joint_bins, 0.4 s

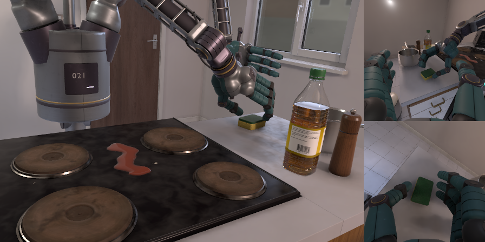R joints -25 90 -4 41 40 52 -34, 766 472 55, -12 71 -69, 85 44 31, 80, tips 0 -55 232, 37 53 234, 0 53 234, -37 53 234. L joints 68 43 5 109 89 74 -79, 623 567 201, 93 -36 -7, -36 -93 3, 202, tips 0 120 232, 37 -117 234, 0 -117 234, -37 -117 234. Torso joints 237. Camera 1601 -364 371, -80 51 -31, 52 85 6

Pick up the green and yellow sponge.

129 132 128 124 128 128 128 102 128 128 128 128 128 128 128 128 128 128 128 128 128 128 128 128 128 128 128 255 128 128 128 128 128 128 128 128 128 128 128 128 128
